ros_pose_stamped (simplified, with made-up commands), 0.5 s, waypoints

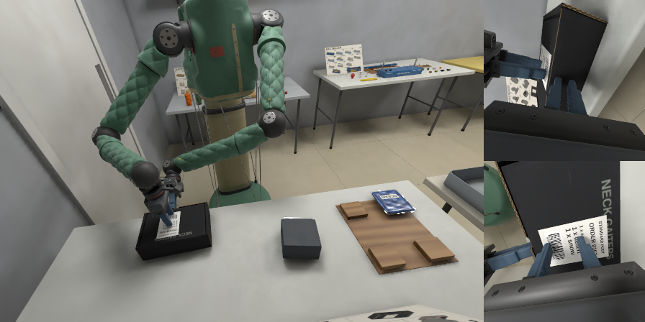R 650 -400 89, 4 10 -99, 99 -11 3, 46. L 571 -393 53, 94 -11 -34, -34 4 -94, 12. Base. Camera 1260 -243 709, -79 19 -58, 28 96 -8
right_pose: {position: {x: 0.6502, y: -0.3995, z: 0.0888}, orientation: {x: -0.744, y: -0.665, z: -0.051, w: 0.025}}
right_gripper: {position: 0.0455}
left_pose: {position: {x: 0.5712, y: -0.3929, z: 0.0533}, orientation: {x: -0.543, y: 0.611, z: -0.428, w: 0.384}}
left_gripper: {position: 0.0123}
base: {forward: 0.0000, left: 0.0000, turn_left: 0.000}

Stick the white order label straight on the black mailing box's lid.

right_pose: {position: {x: 0.6886, y: -0.3828, z: 0.0840}, orientation: {x: -0.744, y: -0.665, z: -0.051, w: 0.024}}
left_pose: {position: {x: 0.5721, y: -0.3925, z: 0.0533}, orientation: {x: -0.544, y: 0.611, z: -0.429, w: 0.384}}
left_gripper: {position: 0.0122}
base: {forward: -0.0001, left: -0.0001, turn_left: -0.001}
